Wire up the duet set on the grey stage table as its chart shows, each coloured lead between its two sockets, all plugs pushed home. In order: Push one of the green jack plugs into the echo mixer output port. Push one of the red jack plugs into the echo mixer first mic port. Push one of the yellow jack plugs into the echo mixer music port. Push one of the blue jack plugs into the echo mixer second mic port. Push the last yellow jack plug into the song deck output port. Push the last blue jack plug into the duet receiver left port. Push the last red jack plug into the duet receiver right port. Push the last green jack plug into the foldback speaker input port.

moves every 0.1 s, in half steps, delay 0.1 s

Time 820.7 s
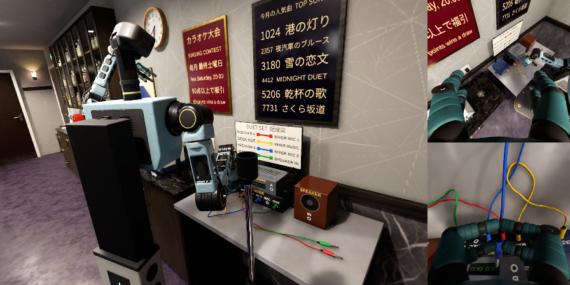C516 R518634489514599503440506579000t519496610i519507609m481511608r481489608e493596417 L413488566575566501501500400112t519566631i519434631m481434631r481566631e345514532

R514510529i500480481
R510508514t500514486i500480480m500481483
Rr500519482
Rt500513487i500481481m500482484r500518483
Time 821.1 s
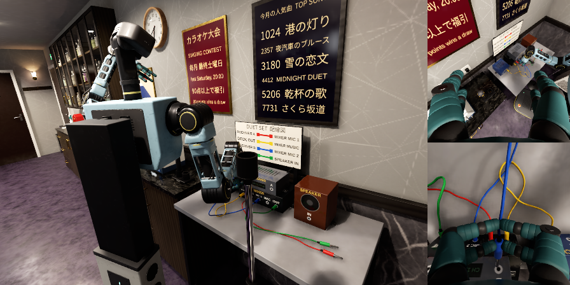C516 R519635498500600500429500571000t519496609i519507609m481511608r481489608e497596426 L413488566575566501501500400112t519566631i519434631m481434631r481566631e345514531

Rt500512489i500483484m500485487r500516486
Rt500510491i500485488m500487490r500513489
Rt500508493i500487490m500490492r500511492
R509504502500494500500t500507495i500490493m500492495r500508494
R519508509502488499500t500507495m500493495r500508495
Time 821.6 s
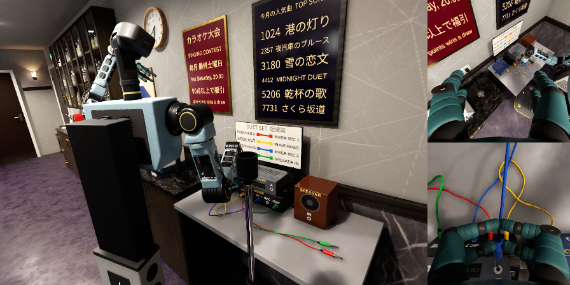C516 R519635498500600500429500571000t519495610i519507609m481511608r481489608e497595426 L413488566575566501501500400112t519566631i519434631m481434631r481566631e345514531

R527510516502488499500m500492494r500508494
R528506520502490499500t500507494i500489492m500491494r500509494
R528502520t500508494i500488491m500490493r500510493
R526500522t500508493r500510492
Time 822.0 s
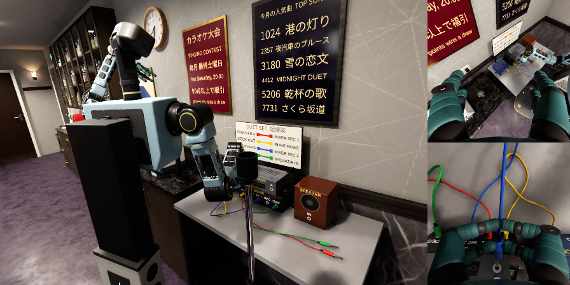C516 R522636500500600501426500567000t519495610i519507610m481512609r481489609e500595428 L413488566575566501501500400112t519566631i519434631m481434631r481566631e345514531

R526500522i500487490m500489492r500511492
R527500524t500509492r500512491
R527498526i500486489m500488491
R527498526i500486488r500512490
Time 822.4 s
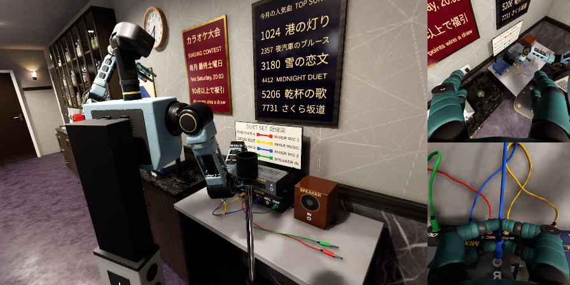C516 R526637504500600501425500566000t519495610i519507610m481512609r481489609e502594431 L413488566575566501501500400112t519566631i519434631m481434631r481566631e345514531

R526498522t500510491m500487490r500513490
R521500517t500509492i500487489m500489492r500511492
R510502508t500507494i500490492m500492495r500508495
R501502498m500493495r500507495
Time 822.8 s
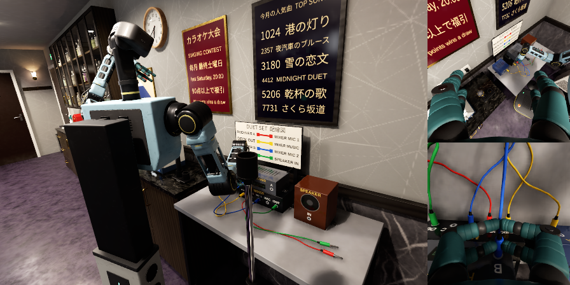C516 R528636506500600501425500566000t519495610i519507609m481510608r481490608e504593435 L413488566575566501501500400112t519566631i519434631m481434631r481566631e345514532

R498502494t500505496i500493495m500496498r500504498
R497502495t500504497i500495497m500498499r500502499
hold
hold
